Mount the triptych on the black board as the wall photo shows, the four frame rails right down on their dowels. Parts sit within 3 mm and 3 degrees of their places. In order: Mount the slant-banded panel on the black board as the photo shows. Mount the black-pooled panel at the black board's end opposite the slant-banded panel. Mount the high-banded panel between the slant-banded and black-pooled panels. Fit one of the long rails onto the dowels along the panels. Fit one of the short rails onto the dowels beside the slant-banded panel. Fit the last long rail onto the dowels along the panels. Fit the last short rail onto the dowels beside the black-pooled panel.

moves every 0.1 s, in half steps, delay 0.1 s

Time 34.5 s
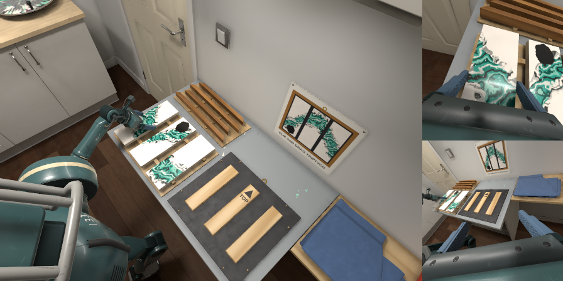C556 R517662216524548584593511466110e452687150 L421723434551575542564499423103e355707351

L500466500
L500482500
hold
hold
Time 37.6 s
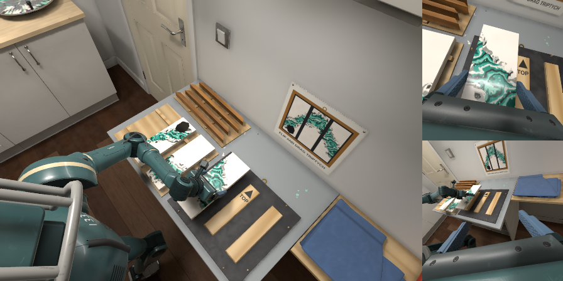C556 R517662216524548584593511466110e452687150 L505715342550575543565500424103e429689374

L587502404e617438447
L587504404e612430437
L589504404e602426425
L587506404e592426410
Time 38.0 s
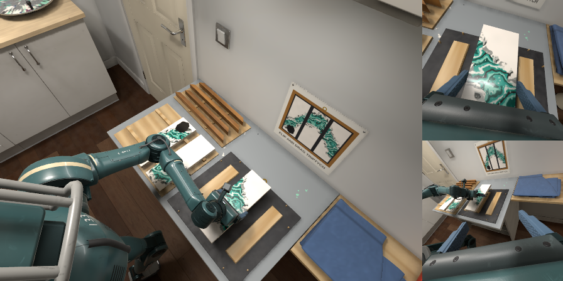C556 R517662216524548584593511466110e452687150 L524716323550574544565501424103e453675361

L580510410e570448406
L568520424e546484409
L549532443e526504427
L527542467e513506454
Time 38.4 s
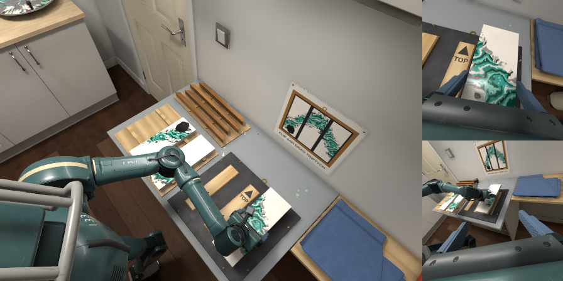C556 R517662216524548584593511466110e452687150 L538720307551574544565501424103e465669342

L510544486e505504478
L502536498e500506492
L498524500
hold
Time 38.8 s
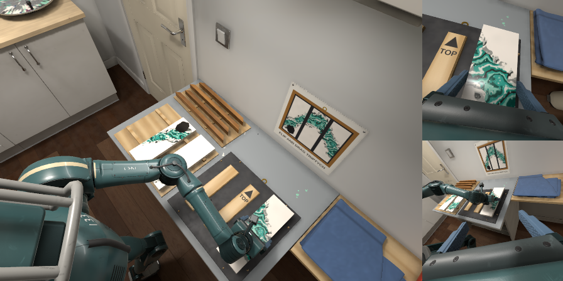C556 R517662216524548584593511466110e452687150 L540727305551575543564500423103e465670338

hold
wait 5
L500502498
L500504498
hold
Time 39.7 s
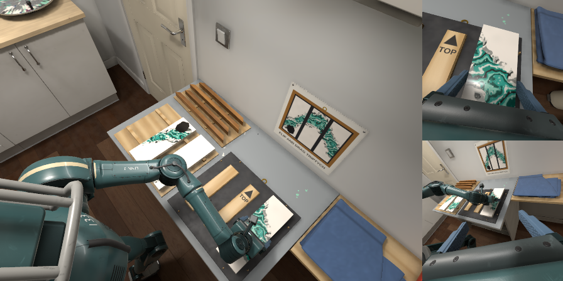C556 R517662216524548584593511466110e452687150 L540727305551575543564500423103e465670338

L500502500
L500504500
L500504500
L500508500
